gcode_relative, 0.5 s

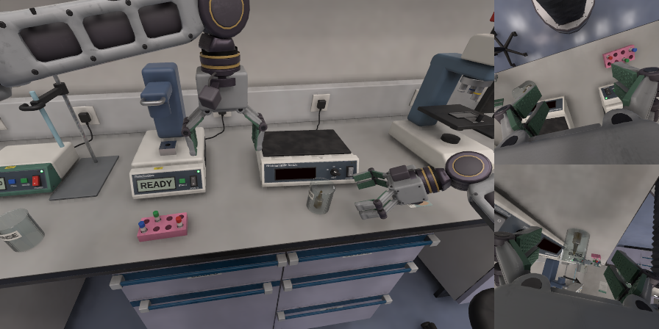R 525 -376 70, 36 75 -55, -89 45 3, 112. L 507 -27 267, 0 0 -100, 0 100 0, 112. Camera 112 -15 507, 80 -11 -59, -14 -99 0

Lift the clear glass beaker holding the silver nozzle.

T1 G91 G1 X1.1 Y3.3 Z-7.3 A2.0 B-2.5 C2.8 S111.9
T2 G91 G1 X0.0 Y0.1 Z0.0
